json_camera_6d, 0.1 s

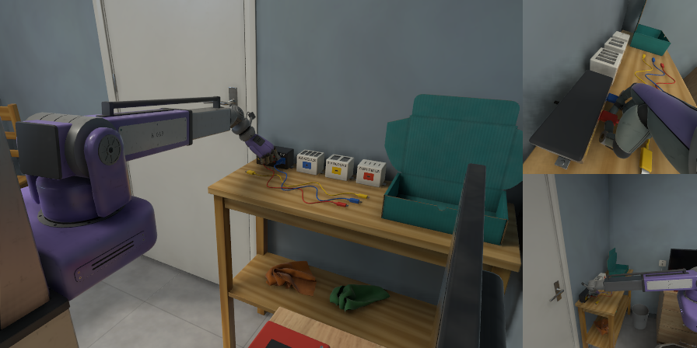R 29 -46 1448, 16 70 70, 83 29 -48, 0, tips 17 35 104, 19 61 104, 7 33 70, -8 29 64, -17 30 57. Base. Camera 531, -1 -93 -38
{"arm": {"position": [0.029, -0.046, 1.448], "rotation": [0.538, -0.656, 0.529, 0.828, 0.292, -0.479], "gripper": 0.000, "thumb": [0.017, 0.035, 0.104], "index": [0.019, 0.061, 0.104], "middle": [0.007, 0.033, 0.070], "ring": [-0.008, 0.029, 0.064], "little": [-0.017, 0.030, 0.057]}, "base": [0.000, 0.000, 0.000]}

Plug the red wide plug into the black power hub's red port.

{"arm": {"position": [0.031, -0.045, 1.453], "rotation": [0.502, -0.752, 0.428, 0.835, 0.293, -0.466], "gripper": 0.000, "thumb": [0.023, 0.057, 0.088], "index": [0.023, 0.040, 0.089], "middle": [0.007, 0.033, 0.070], "ring": [-0.008, 0.029, 0.063], "little": [-0.016, 0.031, 0.057]}, "base": [0.000, 0.000, 0.000]}
